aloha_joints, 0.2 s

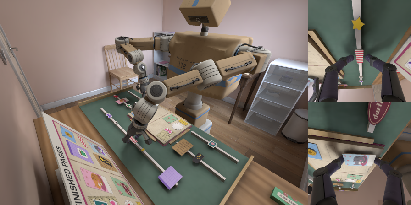R joints 92 39 -102 127 -56 -3 -12, 292 -122 43, -5 42 -91, -99 -11 0, 73, tips 0 -46 146, 0 43 147. L joints 91 -11 -136 24 -35 55 -23, 547 33 35, 0 -42 -91, 100 -1 0, 27, tips 0 22 146, 0 -22 147. Torso joints 450. Base. Camera 798 448 524, -58 -63 -52, -74 67 2
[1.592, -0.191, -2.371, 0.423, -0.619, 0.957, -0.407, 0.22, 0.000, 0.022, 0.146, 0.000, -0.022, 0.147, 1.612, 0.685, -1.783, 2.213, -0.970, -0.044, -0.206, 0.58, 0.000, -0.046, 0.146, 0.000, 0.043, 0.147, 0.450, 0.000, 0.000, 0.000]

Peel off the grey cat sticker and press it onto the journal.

[1.591, -0.192, -2.378, 0.417, -0.613, 0.964, -0.404, 0.14, 0.000, 0.017, 0.146, 0.000, -0.017, 0.147, 1.611, 0.685, -1.783, 2.213, -0.969, -0.045, -0.206, 0.56, 0.000, -0.045, 0.146, 0.000, 0.043, 0.148, 0.450, 0.000, 0.000, 0.000]
